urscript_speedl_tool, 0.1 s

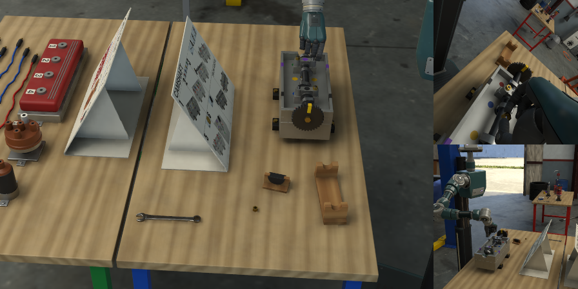R 298 1113 1738, 0 100 0, -1 0 -100, 3, tips 18 33 107, 18 58 108, 7 45 65, -10 42 58, -22 41 53. Base. Camera 1308, 0 64 77, 100 0 0

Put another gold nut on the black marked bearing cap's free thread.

speedl(in_tool([-0.062, 0.058, -0.016, 0.02, 0.04, -1.07]), a=5)
rq_move(255)
set_thumb([0.000, 0.000, 0.000])
set_index([0.000, 0.000, 0.000])
set_middle([0.000, 0.000, 0.000])
set_ring([0.000, 0.000, 0.000])
set_little([0.000, 0.000, 0.000])
set_base([0.000, 0.000, 0.00])
